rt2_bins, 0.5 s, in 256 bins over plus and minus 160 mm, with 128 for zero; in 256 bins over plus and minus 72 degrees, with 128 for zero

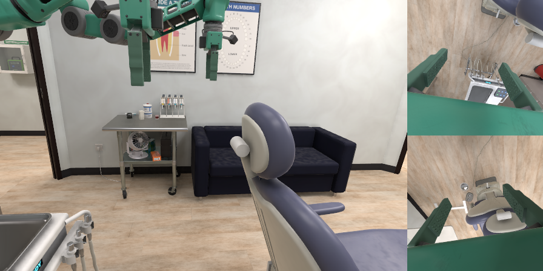R 358 -316 1290, 0 0 -100, 0 100 0, 104. L 550 12 1283, 0 0 -100, 0 -100 0, 104. Base. Camera 432 -811 1319, 12 95 -30, 99 -11 3

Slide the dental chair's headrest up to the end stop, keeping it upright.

0 128 128 128 128 128 128 0 128 128 128 128 128 128 0 127 128 128
